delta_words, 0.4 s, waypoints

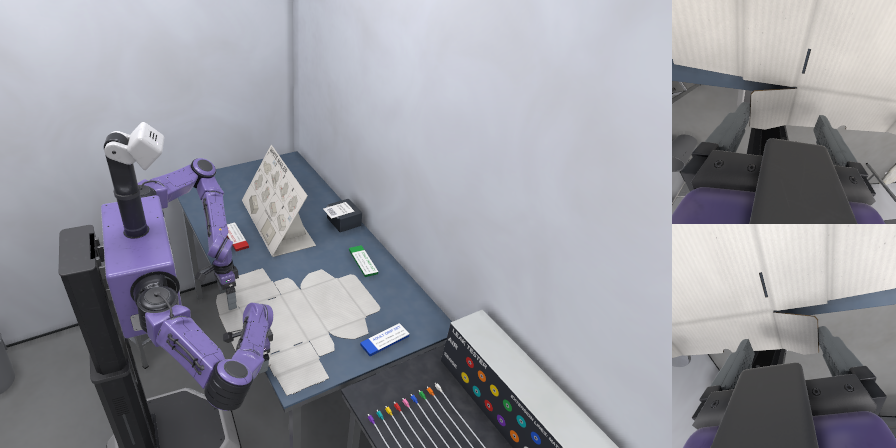R -193 1368 1071, -8 99 12, 46 14 -88, 94. L -325 1368 1321, 5 99 -13, 47 -14 -87, 94. Base. Camera 2222, 3 61 79, 100 -4 0

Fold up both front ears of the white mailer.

R right 3 down 10 near 7 tipaway 14 tipleft 7 L left 5 down 10 away 6 tipnear 14 tipright 8
